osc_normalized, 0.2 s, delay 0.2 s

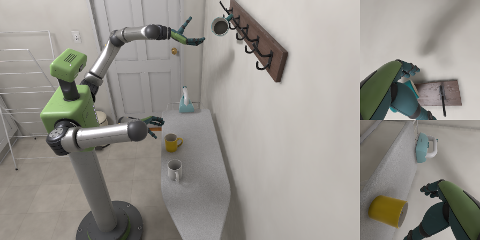R 459 79 1024, 81 -21 -55, 28 96 3, 96, tips 15 -12 123, 21 106 124, 4 106 125, -13 107 122, -28 104 102. L 684 199 1585, 85 31 43, -52 34 78, 96, tips 15 12 123, 21 -105 124, 4 -106 125, -13 -107 121, -28 -104 102. Camera 552 -1053 1983, 3 79 -62, 100 -4 -1

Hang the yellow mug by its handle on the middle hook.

[0.010, -0.003, -0.023, -0.015, -0.011, 0.015, -1.00, 0.000, 0.000, 0.000, 0.000, 0.000, 0.000, 0.000, 0.000, 0.000, 0.000, 0.000, 0.000, 0.000, 0.000, 0.000, 0.000, 0.000, 0.000, 0.000, 0.000, 0.000, -1.00, 0.000, 0.000, 0.000, 0.000, 0.000, 0.000, 0.000, 0.000, 0.000, 0.000, 0.000, 0.000, 0.000, 0.000, 0.000]
